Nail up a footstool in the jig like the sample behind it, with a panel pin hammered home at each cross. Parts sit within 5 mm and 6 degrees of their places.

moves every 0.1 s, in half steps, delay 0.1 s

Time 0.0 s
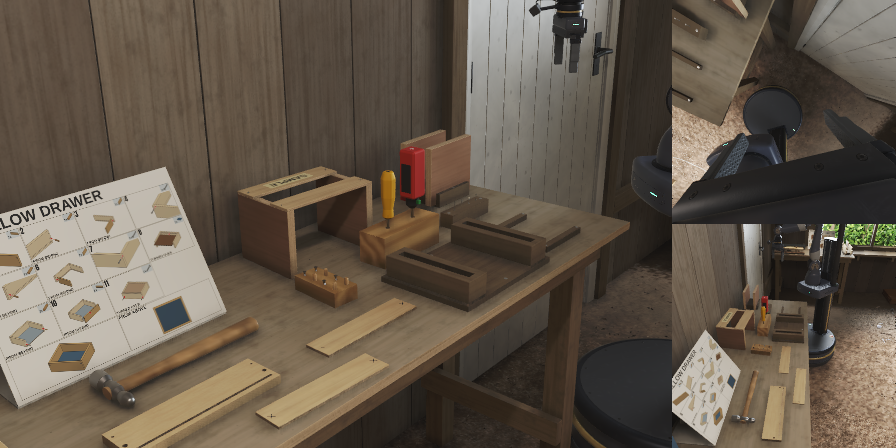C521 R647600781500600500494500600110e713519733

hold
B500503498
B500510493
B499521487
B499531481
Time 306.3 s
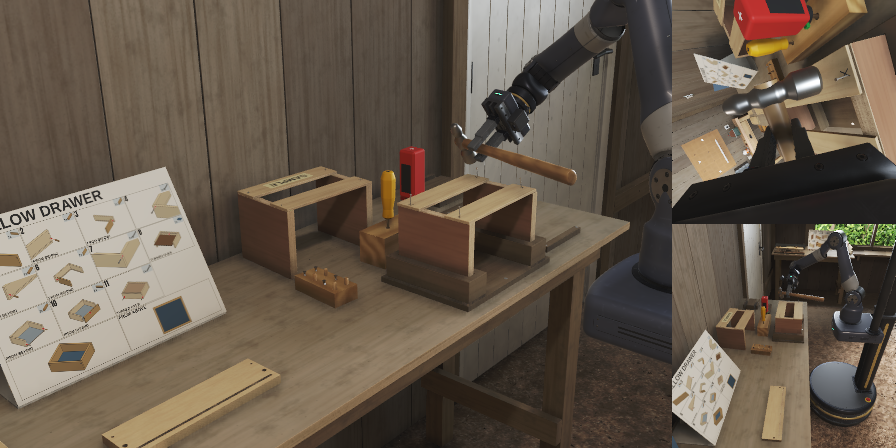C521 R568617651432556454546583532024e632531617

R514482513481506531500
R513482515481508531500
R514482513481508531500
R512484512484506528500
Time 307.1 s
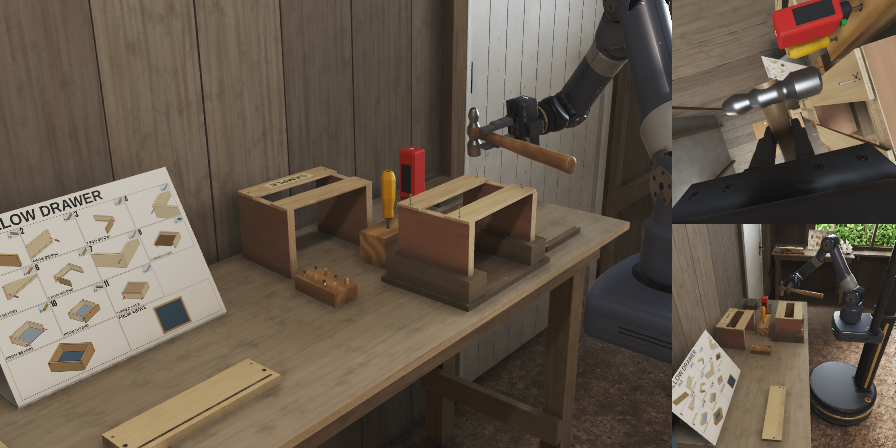C521 R572611657413513453511599506024e636539631

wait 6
R503496499
hold
R502496496
hold
hold
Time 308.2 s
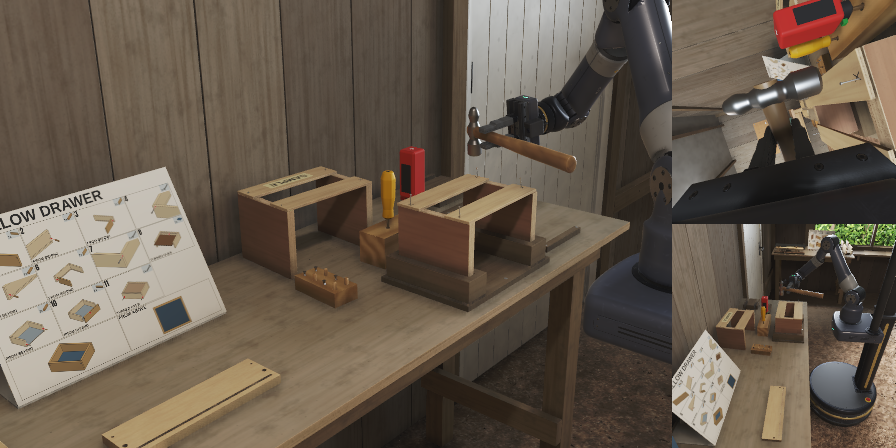C521 R572611657413513453511599506024e636539631

hold
R519420493489500532500
R535356488479500559500
R531392490484500543500
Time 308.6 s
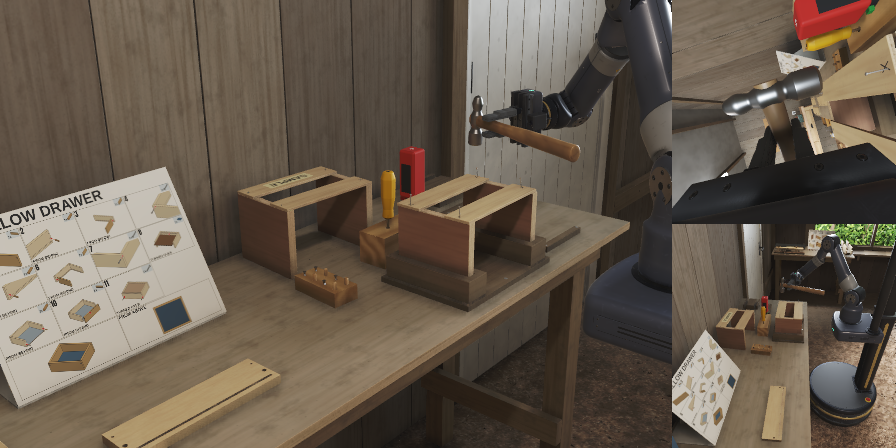C521 R575600656412496452496600500024e637538630

R507488494496498509500
R477648493515500459500
R466740488529500430500
R495546496506500487500
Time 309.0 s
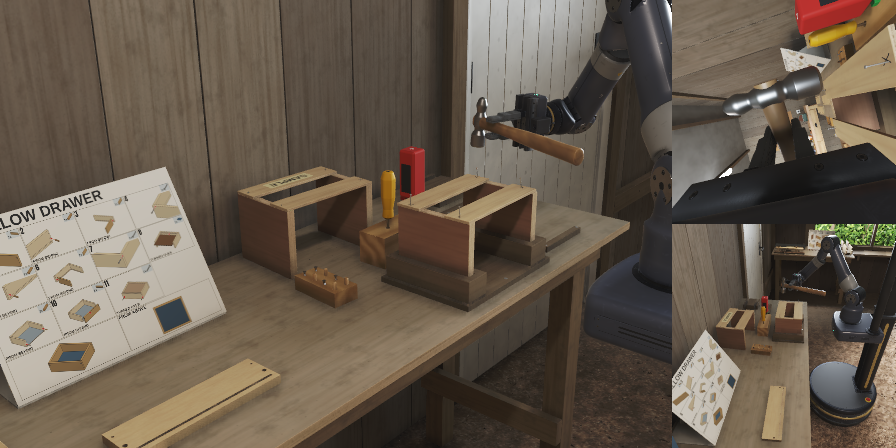C521 R574613654412506452505600503024e637539632

R529308509480500552500
R533304509477500553500
R513448500493500514500
R478640494514500460500
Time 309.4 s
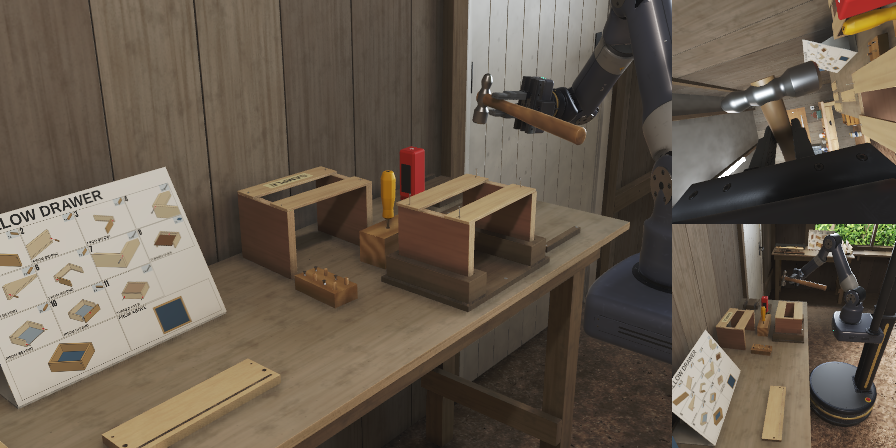C521 R577593655413485453485599496024e638537629

R468738489529500430500
R495546496507500486500
R529306509480502552500
R533304509479500554500
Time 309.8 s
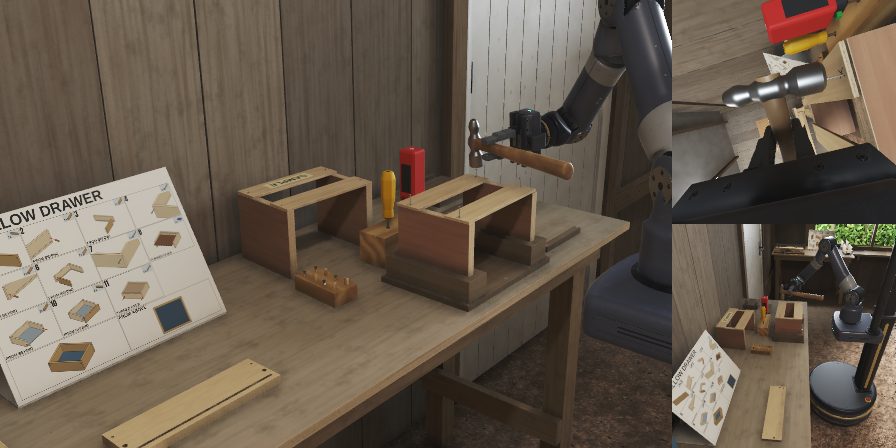C521 R574609655412501452500600502024e635542634

R514446498495498515500
R481632493514500462500
R466742488527500429500
R491566496509500480500
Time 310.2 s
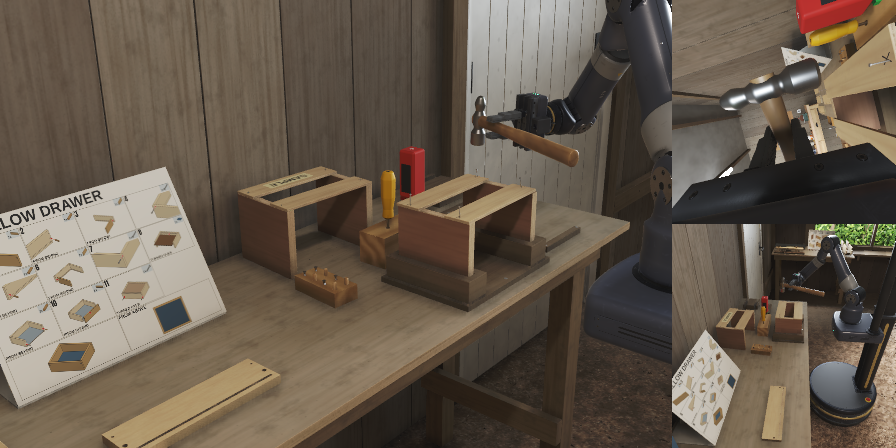C521 R574613654412505452504600503023e637539632

R524324509482502547500
R518364513486500529500
R487542509514498476500
R476588509514500467500
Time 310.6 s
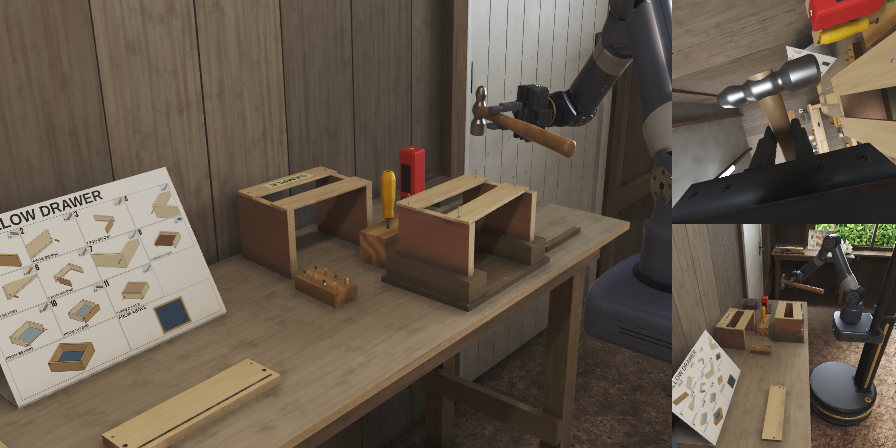C521 R575603656412500452499600502023e638538630

R492534503507500486500
hold
R503494499
hold
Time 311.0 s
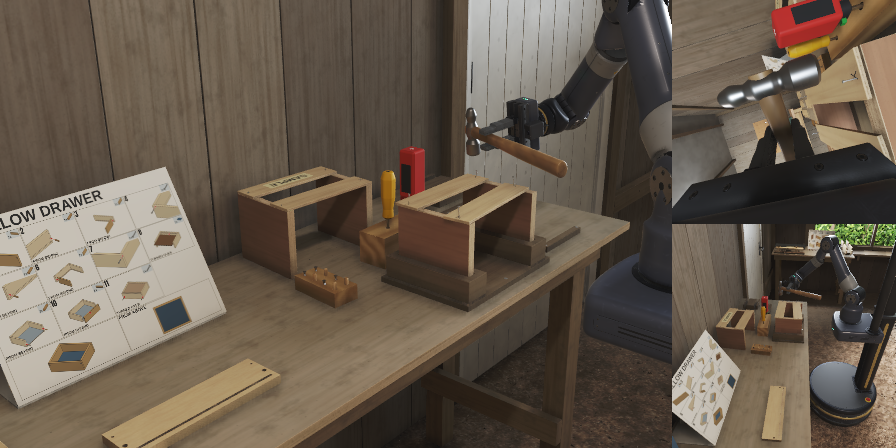C521 R573612657413513452511599506023e636539632

hold
hold
hold
R501498498
R499498497
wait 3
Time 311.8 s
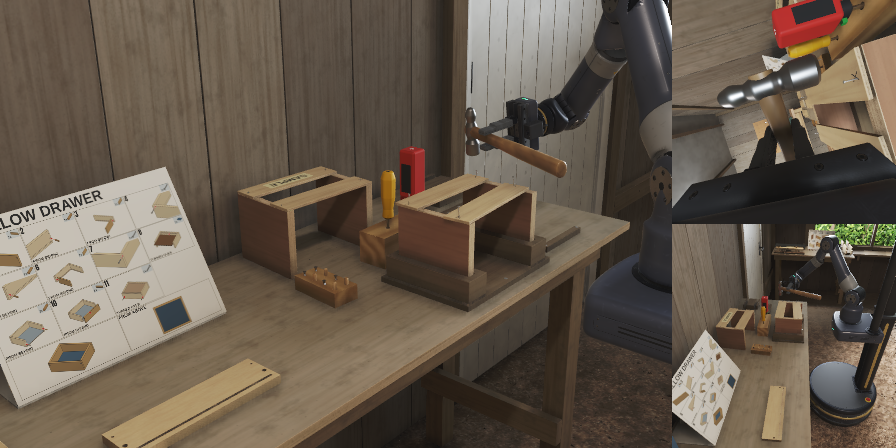C521 R572612657413512452511599506023e635539631

R509498486499510502500
R516496472499520502500
R523494460499526502500
R528494456499530502500
